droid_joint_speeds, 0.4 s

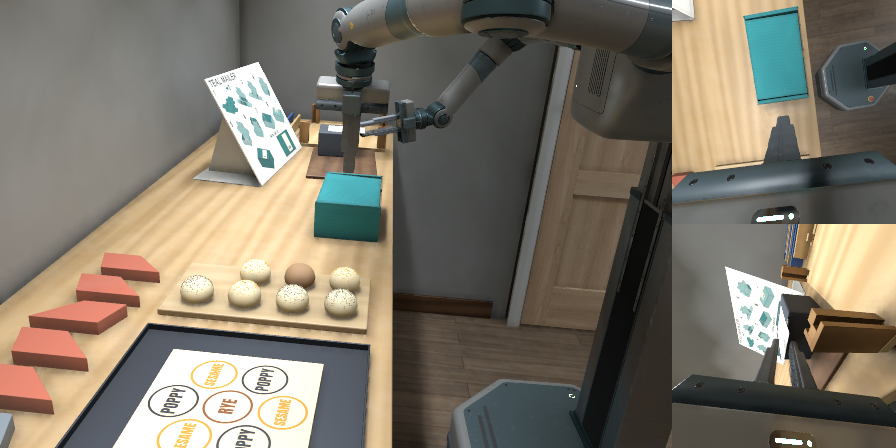R joints 68 83 -121 90 70 45 103, 582 -570 88, 92 35 -17, -18 0 -98, 20. L joints 100 39 -107 103 101 -67 -31, 605 150 177, 0 -21 -98, -100 3 0, 0. Torso joints 776. Base. Camera 582 1232 489, 4 -93 -37, -100 -6 5

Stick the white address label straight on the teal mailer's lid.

[0.00, 0.00, 0.00, 0.00, 0.00, -0.01, 0.01, 0.94, 0.00, 0.00, 0.00, 0.00, 0.00, 0.00, 0.00, 1.00, 0.000, 0.000, 0.000, 0.000]
